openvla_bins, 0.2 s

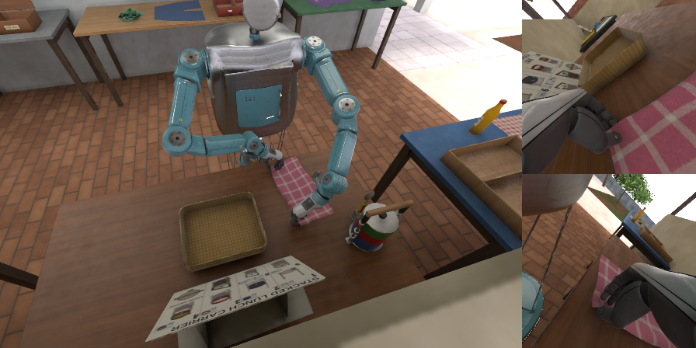R 57 -34 1102, -1 62 79, 99 -12 11, 13, tips 15 31 123, 22 59 125, 4 60 125. L 153 181 935, -1 62 79, 87 -38 31, 13, tips 16 -32 124, 22 -58 127, 5 -62 126. Base. Camera 1664, 1 -62 -79

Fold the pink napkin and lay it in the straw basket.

124 129 127 128 128 128 118 128 125 128 127 132 128 128 132 128 124 129 127 128 128 128 122 128 131 128 127 124 127 128 125 127 128 128 128
